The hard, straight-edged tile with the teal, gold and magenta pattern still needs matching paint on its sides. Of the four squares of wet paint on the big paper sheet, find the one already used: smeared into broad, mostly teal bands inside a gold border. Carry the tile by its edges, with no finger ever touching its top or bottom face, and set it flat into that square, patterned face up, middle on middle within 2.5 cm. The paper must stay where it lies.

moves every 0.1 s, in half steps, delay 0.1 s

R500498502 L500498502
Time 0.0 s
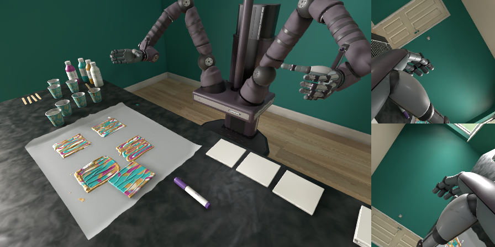C535 R423566502507484402401489494114t515476637i521609641m504609641r487610636l472611618e500518587 L574549379402483503501507600115t515524637i521391641m504391641r487390636l472389618e627516479

Lm500502500
Li498500500m500520499r500512501l500503502
Li496500500m500552482r501549491l498528508
Li495500500m502565459r502571464l501567494
Li496500500m503548445r504559438l505575459
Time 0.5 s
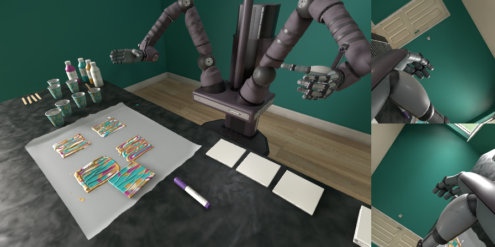C535 R423566502507484402401489494114t515476637i521609641m504609641r487610636l472611618e500517587 L574549379402483503501507600099t515524637i518391641m504431630r488426632l471408625e627516479

Lr502527452l507545439
Lm501505482r501505473l503510455
Lm500501494r500500491l502499484
Ll501499495
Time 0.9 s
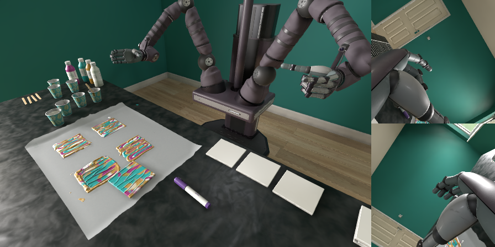C535 R423566502507484402401489494114t515476637i521609641m504609641r487610636l472611618e500517587 L574549379402483502501507600082t515525637i515391641m507465582r491468574l477469566e627516479

L492502499497500496500l501499497
L475508496495502491500
L452516491491502479500
L429522486488504469500
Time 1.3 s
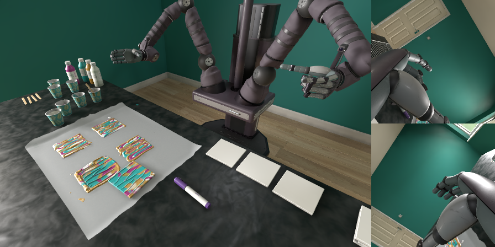C535 R423566502507484402401489494114t515476637i521609641m504609641r487610636l472611618e501517587 L572550379401486503502509600082t515525637i515391641m507465580r491468571l478468563e627516478

L411528483484504462500
L392536479484506458500
L381542477484504458500
L378544477482504458500
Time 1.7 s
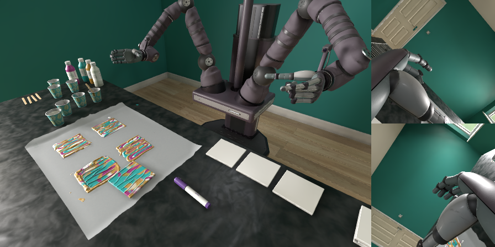C535 R423566502507484402401489494114t515476637i521609641m504609641r487610636l472611618e501517587 L557557375400507507508516598082t515525637i515391641m507465580r491468571l478468563e626517474

L376544478482504458500
L376544478482504456500
L376546478482504456500
L376546478482504456500
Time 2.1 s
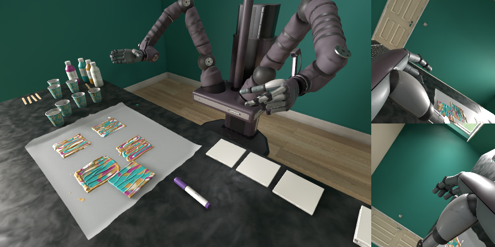C535 R423566502507484402401489494114t515476637i521609641m504609641r487610636l472611618e501517587 L536566371405532508515523596082t515525637i515391641m507465580r491468571l478468563e622519466

L376550479482504456500
L376550479482504456500
L376552479482504456500
L376552479482504458500
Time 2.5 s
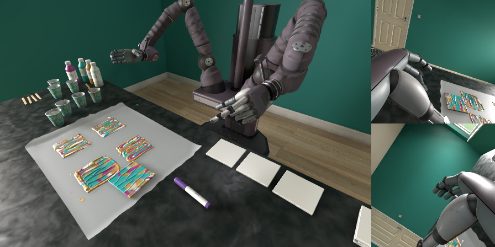C535 R423566502507484402401489494114t515476637i521609641m504609641r487610636l472611618e501517587 L516576367417555506525527593082t515525637i515391641m507465580r491468571l478468563e613523457

L376554479482504458500
L376556479482504458500e363516485
L376558479482504456500e340520501
L376560481482502456500
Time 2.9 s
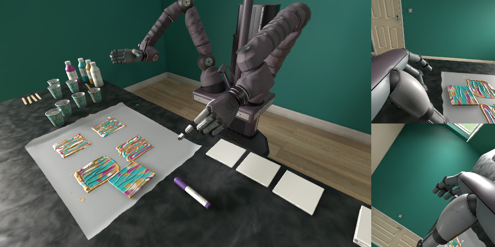C535 R423566502507484402401489494114t515476637i521609641m504609641r487610636l472611618e501517587 L496587363433574503535529589082t515525637i515391641m507465580r491468571l478468563e592526452

L378562481480502456500
L380564483480502456500
L382568481480504456500
L384572482482504456500
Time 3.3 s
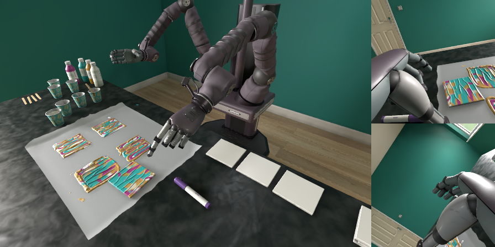C535 R423566502507484402401489494114t515476637i521609641m504609641r487610636l472611618e501517587 L476598360453588495545528585082t515525637i515391641m507465580r491468571l478468563e563535456

L393572483482504456500
L405568487482504458500
L426556490483504464500
R504498499 L447544494486502470500
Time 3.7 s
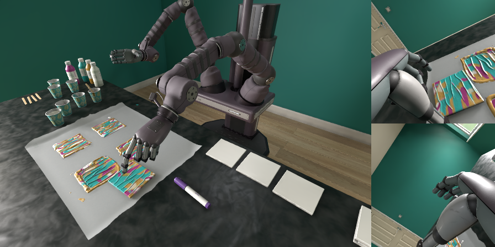C535 R423566502507484402401489494114t515476637i521609641m504609641r487610636l472611618e501517587 L459610357476596487554524580082t515525637i515391641m507465580r491468571l478468563e541555457

L469528496491500481500
L486516498495500491500
L496504499
hold
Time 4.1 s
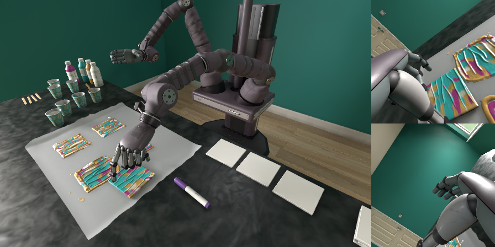C535 R423566502507484402401489494114t515476637i521609641m504609641r487610636l472611618e501517587 L454615356487598482557522579082t515525637i515391641m507465580r491468571l478468563e536564456

hold
L504498499500500500500
Lt514509496
Lt512516491
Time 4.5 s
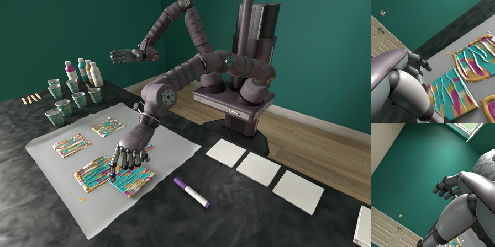C535 R423566502507484402401489494114t515476637i521609641m504609641r487610636l472611618e501517587 L454615355487597482557522579084t518527637i515391641m507465580r491468571l478468563e536564456

Lt513515491
Lt511509494
hold
Lt508502498
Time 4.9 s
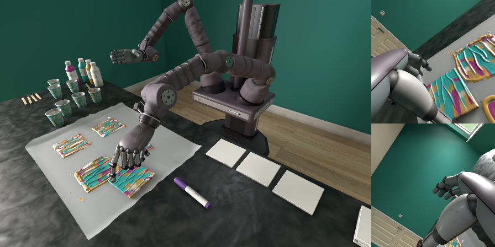C535 R423566502507484402401489494114t515476637i521609641m504609641r487610636l472611618e501517587 L454615355487597482557522579094t536537631i515391641m507465580r491468571l478468563e536564456

Lt510505495
Lt511505494
Lt511503495
Lt511501496
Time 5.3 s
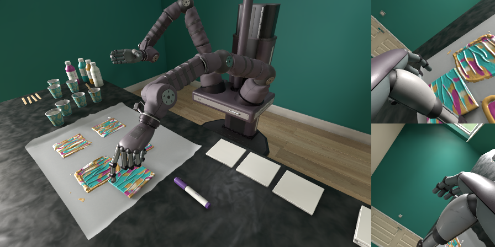C535 R423566502507484402401489494114t515476637i521609641m504609641r487610636l472611618e501517587 L454615355487597482557522579098t549541625i515391641m507465580r491468571l478468563e536564456

hold
Lt509500497
Lt511500496
Lt512500495
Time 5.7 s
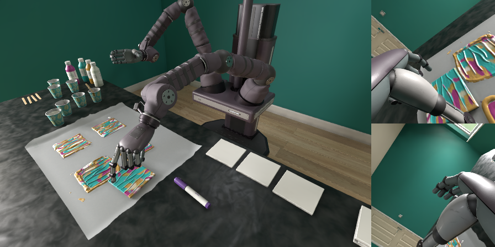C535 R423566502507484402401489494114t515476637i521609641m504609641r487610636l472611618e501517587 L454615355487597482557522579096t562539622i515391641m507465580r491468571l478468563e536564456

Lt512501493
Lt510503492
Lt510501493
L504496501t509499495
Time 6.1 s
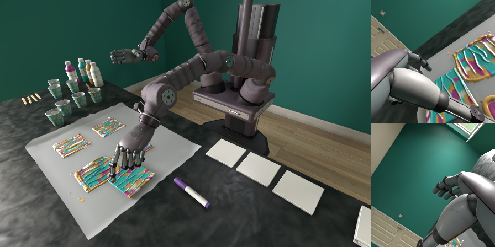C535 R423566502507484402401489494114t515476637i521609641m504609641r487610636l472611618e501517587 L454615355487597482557522579096t577539614i515391641m507465580r491468571l478468563e536564456

Lt507499496
Lt508499495
Lt508498495
Lt506499496
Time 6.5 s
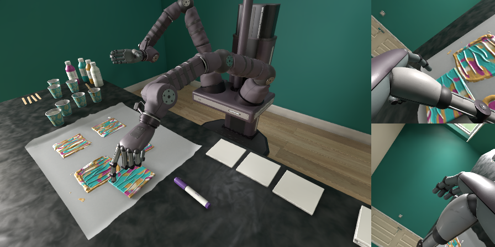C535 R423566502507484402401489494114t515476637i521609641m504609641r487610636l472611618e501517587 L454615356487597482557522579094t588537608i515391641m507465580r491468571l478468563e536564456

hold
L502498500
L501502496
L499508492502500500500
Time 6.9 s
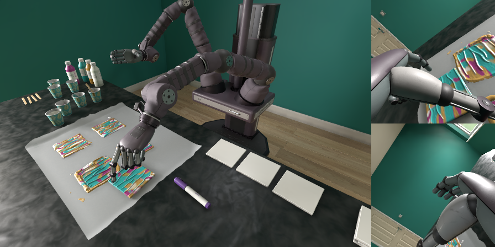C535 R423566502507484402401489494114t515476637i521609641m504609641r487610636l472611618e501517587 L454615355487597482557522579093t590536607i515391641m507465580r491468571l478468563e536564456

L498518486506500499500
L496526484508500499500
L498530486508500501500
L501528490506500501500
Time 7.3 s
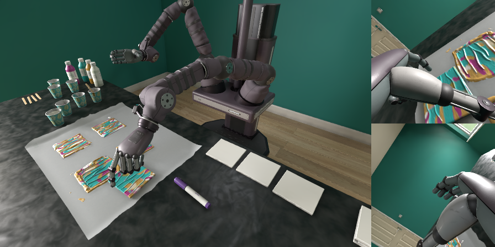C535 R423566502507484402401489494114t515476637i521609641m504609641r487610636l472611618e501517587 L453619353488598486558519579093t590536607i515391641m507465580r491468571l478468563e536572451

L503526495504500501500
L502526498
L502526500
L502520502
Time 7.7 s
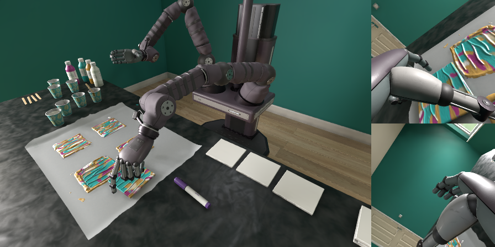C535 R423566502507484402401489494114t515476637i521609641m504609641r487610636l472611618e501517587 L453624352487598487558518580093t590536607i515391641m507465580r491468571l478468563e536575450

L502514502
hold
hold
L502502502
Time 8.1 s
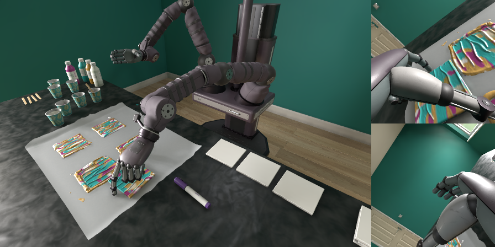C535 R423566502507484402401489494114t515476637i521609641m504609641r487610636l472611618e501517587 L453625352487598487557519580094t590536607i515390640m507465580r491468571l478468563e536575450

L502496502
L504490501
L504490501502500498500
L505490503
L508492511504500497500
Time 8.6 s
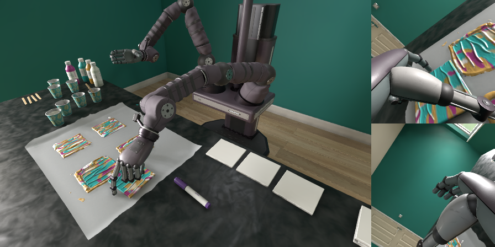C535 R423566502507484402401489494114t515476637i521609641m504609641r487610636l472611618e501517587 L453624352487598487558518580094t590536607i515391641m507465580r491468571l478468563e536575450

L510494515505500495500
L510492515
hold
hold
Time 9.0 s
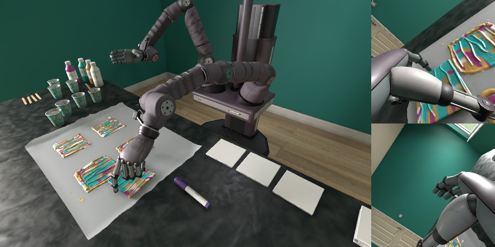C535 R423566502507484402401489494114t515476637i521609641m504609641r487610636l472611618e501517587 L454623355490599490558515580094t590536607i515390641m507465580r491468571l478468563e536573451

hold
hold
L507498505502500498500
L512498510503500495500
L515496520507500493500
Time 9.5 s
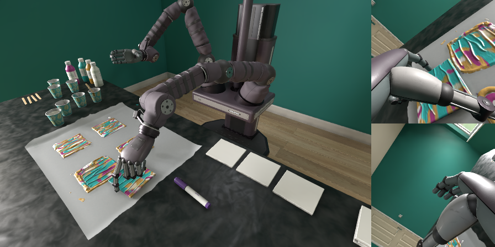C535 R423566502507484402401489494114t515476637i521609641m504609641r487610636l472611618e501517587 L455623355491599490558513580094t590536607i515390640m507465580r491468571l478468563e536572451

L520492525509500493500
L520490529511500490500
L522488529510500488500
L520490525508500489500
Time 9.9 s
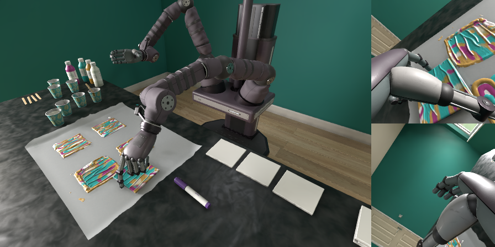C535 R423566502507484402401489494114t515476637i521609641m504609641r487610636l472611618e501517587 L458622360496600496558506581094t590536607i515390640m507465580r491468571l478468563e537568452

L517492522507500491500
L512494514505500495500
hold
hold
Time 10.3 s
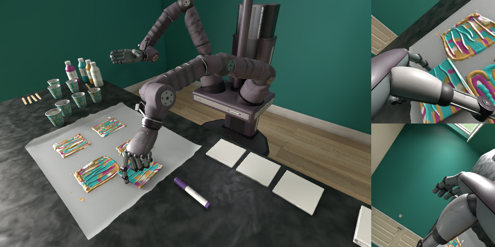C535 R423566502507484402401489494114t515476637i521609641m504609641r487610636l472611618e501517587 L460621363500600499559501581094t590536607i515390640m507465580r491468571l478468563e537566453

L502498502
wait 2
L498496498500496500500t464498521
L493496497500494500500t432490530
L493496495500494500500
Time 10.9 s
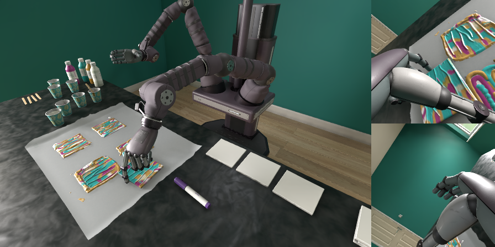C535 R423566502507484402401489494114t515476637i521609641m504609641r487610636l472611618e501517587 L460621363500600499557500582092t554534628i515390641m507465580r491468571l478468563e537568453

L495498495t469491509
L499498494t487496502
L502502498
L502504500
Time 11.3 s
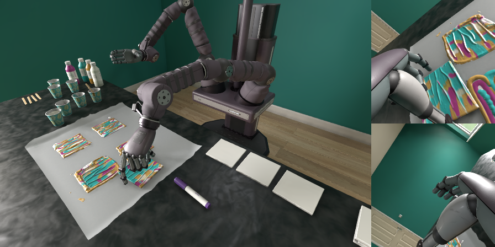C535 R423566502507484402401489494114t515476637i521609641m504609641r487610636l472611618e501517587 L459621362500600499556500583083t519525637i515390641m507465580r491468571l478468563e536572451

L502506502t496499500
hold
hold
hold
L504502501
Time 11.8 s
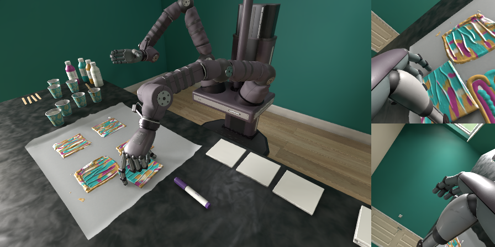C535 R423566502507484402401489494114t515476637i521609641m504609641r487610636l472611618e501517587 L458622362500600499556501583082t515524637i515391640m507465580r491468571l478468563e536572452

Lt500493503i500504500
Lt500492503i500502500r500500499
Lt500491503i500506501m500500498r500499498l500500499
Lt500493501i500506500m500500501r501500500l500501500
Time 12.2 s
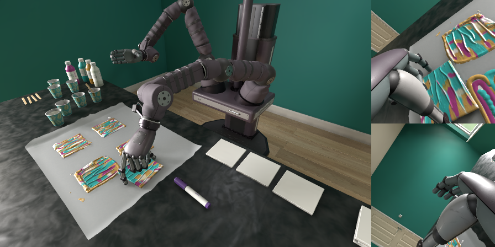C535 R423566502507484402401489494114t515476637i521609641m504609641r487610636l472611618e501517587 L459622362500600499556501583077t514520639i515392640m507465579r491468570l478468563e536571452

L502502500t500496501m500500501
Lt501501500i501506500r500500501
Lt501501501i501503501l500499500
Lt500495502i500507501m500500498r500500499l500499499
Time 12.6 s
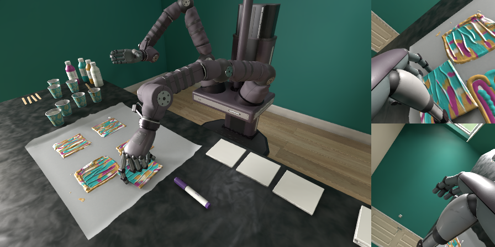C535 R423566502507484402401489494114t515476637i521609641m504609641r487610636l472611618e501517587 L459622362500600499556501583074t515519639i515396640m507465580r491468570l478469563e536572451

Lt500490503i500511502m500500496r500500496l500500497
Lm500500496l500500497
Li501510501m500500496r500500496l500500497
Lm500500496r500499496l500499497
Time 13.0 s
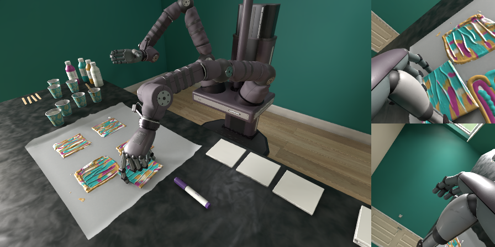C535 R423566502507484402401489494114t515476637i521609641m504609641r487610636l472611618e501517587 L458622362500600499556501583071t514518640i515398641m507465576r491468566l478468559e536572451

Lm500500496l500499497
L504502501t501491502i500509501m500500496r500499497l500499497
Lm500500496r500499497l500499497
hold
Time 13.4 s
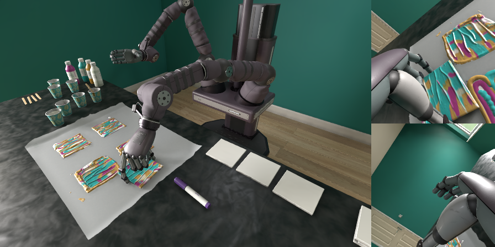C535 R423566502507484402401489494114t515476637i521609641m504609641r487610636l472611618e501517587 L459622362500600499556501583071t515517640i515398640m507465570r491466562l478467555e536572451

Li500510501m500499497r500499497l500499497
hold
L502502502t500491502m500499498r500499498l499499498
Lm500498498r500498498l499498499
hold
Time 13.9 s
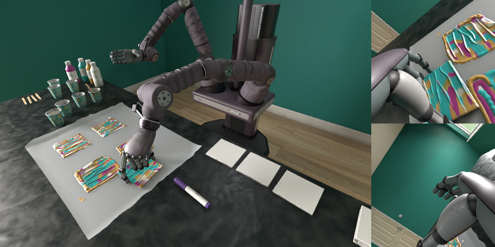C535 R423566502507484402401489494114t515476637i521609641m504609641r487610636l472611618e501517587 L458622362500600499556501583072t515517639i515399640m507463566r491464558l477465552e536572451

hold
L504500501
L504498501t500492502i500509501m500501501r500500501l500500501
L504494501
L502490502r500501501l500501501
L502482502500500502500m500500501
L502474502498500502500
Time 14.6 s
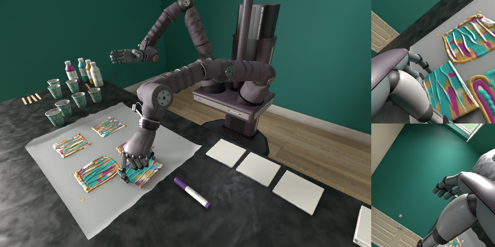C535 R423566502507484402401489494114t515476637i521609641m504609641r487610636l472611618e501517587 L458621362500600499556501583072t515517639i515399641m507463567r491464559l477465553e536572451

L501466504495500505500
L499464504
L499474504494500503500
L502486502
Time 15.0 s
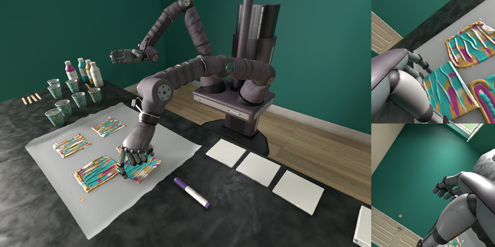C535 R423566502507484402401489494114t515476637i521609641m504609641r487610636l472611618e501517587 L458616362498600497556504583072t515517639i515399641m507463567r491464559l477465553e537568453

hold
hold
hold
L495490505498502502500
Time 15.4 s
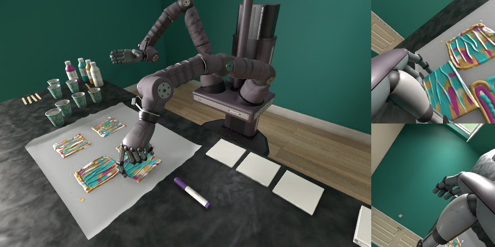C535 R423566502507484402401489494114t515476637i521609641m504609641r487610636l472611618e501517587 L458616362498600496556504583072t515517639i515399641m507463567r491464559l477465553e537567454

L484484512498504502500
L469478521495508505500
L456478529493510505500
L441482537491512507500
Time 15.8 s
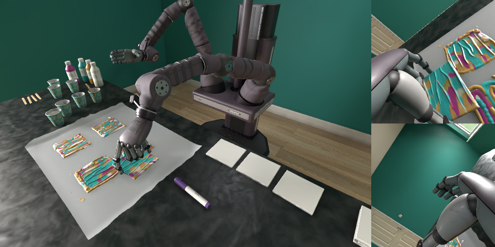C535 R423566502507484402401489494114t515476637i521609641m504609641r487610636l472611618e501517587 L453613364496600494559507581072t515517639i515399641m507463567r491464559l477465553e535567455

L430486544491514509500
L426498547489516510500
L430508544489516510500
L443520537
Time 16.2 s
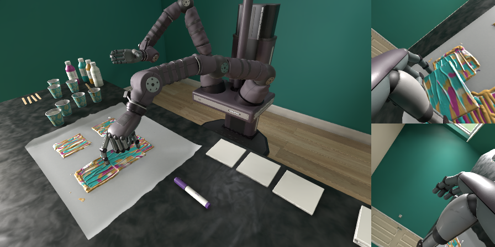C535 R423566502507484402401489494114t515476637i521609641m504609641r487610636l472611618e501517587 L441612371490599489565515575072t515517639i515399641m507463567r491464559l477465553e532570458

L457530526
L474530516
L489526508
L499520504
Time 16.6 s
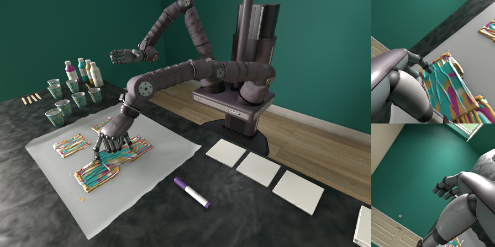C535 R423566502507484402401489494114t515476637i521609641m504609641r487610636l472611618e501517587 L435617375489599488566517573072t515517639i515399641m507463567r491464559l477465553e529577459

L502516502
hold
hold
hold
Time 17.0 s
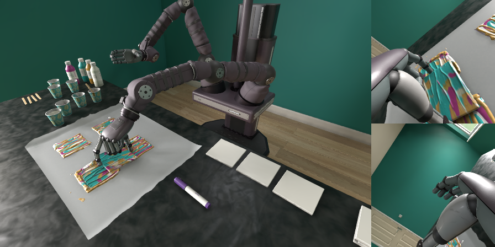C535 R423566502507484402401489494114t515476637i521609641m504609641r487610636l472611618e501517587 L434619375489599488566517573072t515517639i515399641m507463567r491464559l477465553e529576460

Li500508501m500500501r500500501l500500501
Lt500496501i500504501m500501503r500501503l501501503
L502498500t500503500i500497501m500502508r500503507l501502506
L500496502498502502500t500507498i500493500m500502510r500503510l501503507
L499492504495502505500t501508497i500492499m500501509l500502506
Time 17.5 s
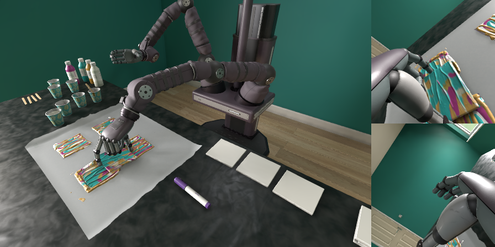C535 R423566502507484402401489494114t515476637i521609641m504609641r487610636l472611618e501517587 L434619375489599488566516573073t514518640i515397641m507465573r491467564l478467558e529576460

L503486506487502510500t501507497
L507480509479500519500e498414569
L516474510471498526500t500501500
L520472511468498531500t499499501
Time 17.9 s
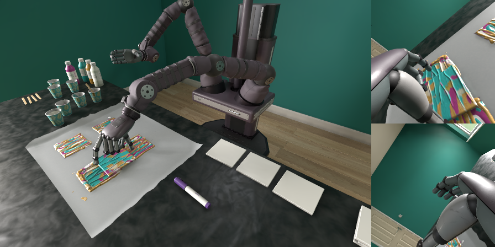C535 R423566502507484402401489494114t515476637i521609641m504609641r487610636l472611618e501517587 L434618376482597481566526571084t515526636i515390640m507465580r491468570l478468562e529564469

L520476509468498531500t500498501
L515488506477500522500
R502498500 L510500503486500512500
L506504501
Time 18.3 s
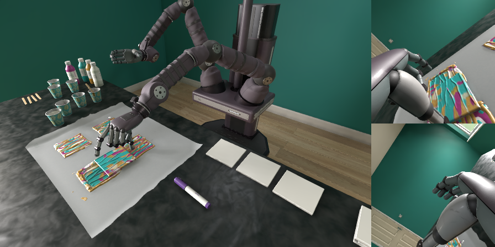C535 R423566502507484402401489494114t515476637i521609641m504609641r487610636l472611618e501517587 L436614377468588465560547565082t515525637i515390640m507465580r491468570l478468562e527559481

hold
hold
L502502500
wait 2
L502498500
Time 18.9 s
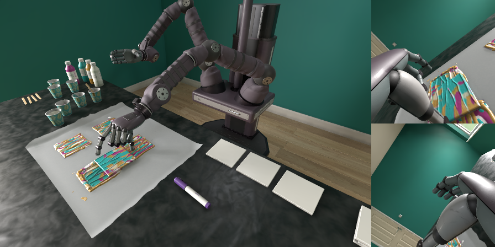C535 R423566502507484402401489494114t515476637i521609641m504609641r487610636l472611618e501518587 L436614377468588464559548564082t515524637i515390640m507465580r491468570l478468562e527559481

L502496500t501501500
L498494498
L495494495
L488496490
L486498484
L483498482
